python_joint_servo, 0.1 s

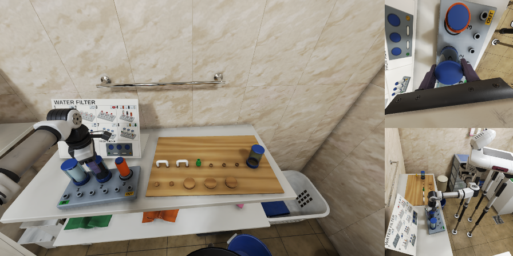R joints -112 100 92 89 79 88 -117, 463 515 942, 1 0 -100, -64 -77 -1, 56. Torso joints 623. Base. Head 20 39. Camera 250 29 1426, 73 27 -63, 34 -94 0
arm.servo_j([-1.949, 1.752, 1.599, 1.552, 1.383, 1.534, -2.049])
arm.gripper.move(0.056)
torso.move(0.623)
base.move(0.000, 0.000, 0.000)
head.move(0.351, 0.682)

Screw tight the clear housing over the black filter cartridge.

arm.servo_j([-1.949, 1.750, 1.597, 1.552, 1.384, 1.536, -2.014])
arm.gripper.move(0.047)
